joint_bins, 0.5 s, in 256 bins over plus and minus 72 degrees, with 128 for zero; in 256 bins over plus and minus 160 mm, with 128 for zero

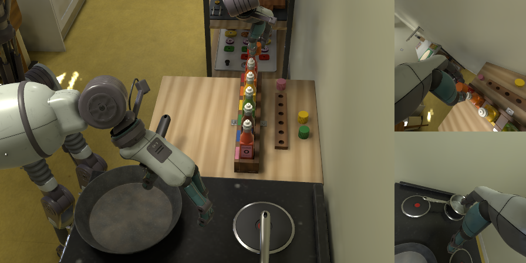R joints 100 49 -84 94 -116 71 -132, 805 -244 324, 0 0 -100, 100 0 0, 119, tips 21 -14 152, 30 130 154, 6 130 155. L joints 115 54 -115 103 76 -107 137, 633 407 231, -10 -1 -100, 6 -100 1, 23, tips 22 -35 153, 33 -79 154, 9 -78 154. Torso joints 556. Base. Camera 1191 -673 1084, -42 56 -71, 83 55 -5

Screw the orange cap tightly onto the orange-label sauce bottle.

128 128 128 128 128 128 128 255 128 128 128 128 128 128 128 128 128 128 122 121 117 150 127 158 17 128 128 128 128 128 128 128 128 128 128 128 128 128
